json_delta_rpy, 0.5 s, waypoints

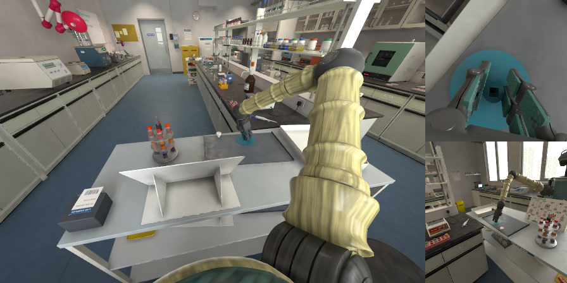R 650 -764 43, -6 -41 -91, -99 15 0, 29. Base. Head -37 36. Camera 120 -54 606, 65 -49 -59, -60 -80 0

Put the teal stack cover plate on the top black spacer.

{"arm": {"position": {"x": 55.0, "y": 146.2, "z": 120.9}, "rotation": {"roll": -0.2, "pitch": -0.1, "yaw": 6.7}, "grip": 0.16}, "base": {"forward": 0.1, "left": 0.0, "turn_left": 0.0}}
